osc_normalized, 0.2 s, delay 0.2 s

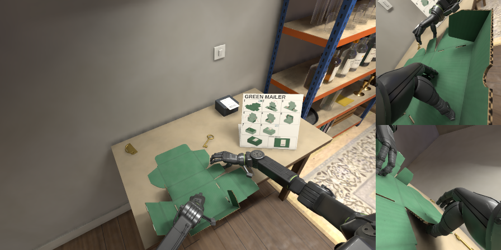R 640 -176 815, 42 57 -70, 42 56 71, 54, tips 12 6 104, 18 72 105, 3 73 105, -10 73 102, -23 75 92. L 492 6 793, 1 -1 -100, -75 66 -1, 81, tips 12 10 103, 18 -89 104, 3 -90 104, -11 -90 102, -23 -87 86. Base. Camera 145 184 1672, 67 -30 -68, -47 -88 -8

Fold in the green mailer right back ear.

[0.012, 0.083, 0.102, -0.052, 0.032, 0.071, -0.32, 0.000, 0.000, 0.000, 0.000, 0.000, 0.000, 0.000, 0.000, 0.000, 0.000, 0.000, 0.000, 0.000, 0.000, 0.000, 0.000, 0.000, 0.000, 0.000, 0.000, 0.000, -1.00, 0.006, -0.002, 0.001, 0.000, 0.000, 0.000, 0.000, 0.000, 0.000, 0.000, 0.000, 0.000, 0.000, 0.000, 0.000, 0.000, 0.000, 0.000]
